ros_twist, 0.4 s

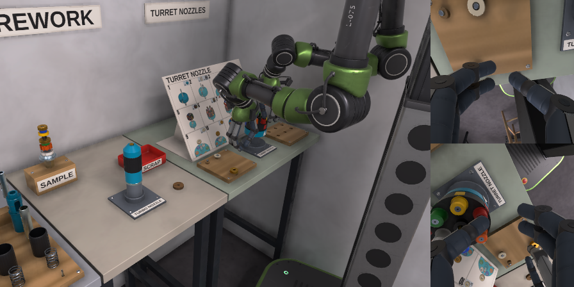R 319 -112 148, -13 11 -99, -77 61 17, 33, tips 0 -24 144, 12 26 147, -12 26 147. L 348 35 93, 0 0 -100, -48 -88 0, 15, tips 0 16 145, 12 -16 146, -12 -16 147. Base. Camera -11 961 602, 39 -80 -46, -88 -47 6

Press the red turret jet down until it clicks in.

right_twist: {linear: {x: -0.008, y: -0.004, z: -0.027}, angular: {x: 0.00, y: 0.00, z: 0.00}}
right_gripper: {position: 0.038}
right_thumb: {thumb_x: 0.000, thumb_y: -0.003, thumb_z: 0.002}
right_index: {index_x: 0.000, index_y: 0.000, index_z: 0.000}
right_middle: {middle_x: 0.000, middle_y: 0.000, middle_z: 0.000}
left_twist: {linear: {x: -0.001, y: 0.001, z: 0.001}, angular: {x: 0.00, y: 0.00, z: 0.00}}
left_gripper: {position: 0.015}
left_thumb: {thumb_x: 0.000, thumb_y: 0.000, thumb_z: 0.000}
left_index: {index_x: 0.000, index_y: 0.000, index_z: 0.000}
left_middle: {middle_x: 0.000, middle_y: 0.000, middle_z: 0.000}
cmd_vel: {linear: {x: 0.000, y: 0.000}, angular: {z: 0.000}}
